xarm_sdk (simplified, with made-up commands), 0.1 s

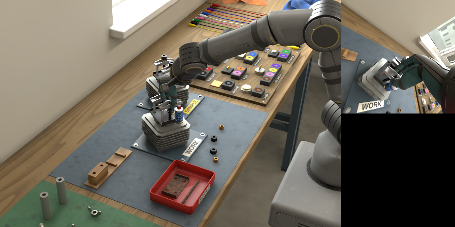R 522 27 146, -3 -7 -100, 83 -55 2, 15, tips 12 25 104, 18 52 105, 3 52 105. Base. Camera 9 1082 887, 36 -75 -55, -90 -44 2
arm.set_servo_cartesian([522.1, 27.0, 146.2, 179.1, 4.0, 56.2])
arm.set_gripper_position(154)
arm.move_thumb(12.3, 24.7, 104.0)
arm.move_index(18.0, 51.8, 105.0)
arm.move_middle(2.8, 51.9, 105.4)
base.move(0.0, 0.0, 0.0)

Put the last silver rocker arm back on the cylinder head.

arm.set_servo_cartesian([522.3, 26.8, 139.9, 179.1, 4.0, 56.2])
arm.set_gripper_position(2)
arm.move_thumb(13.0, 39.5, 99.2)
arm.move_index(17.4, 42.5, 102.0)
arm.move_middle(3.2, 45.9, 103.1)
base.move(0.0, -0.1, 0.0)
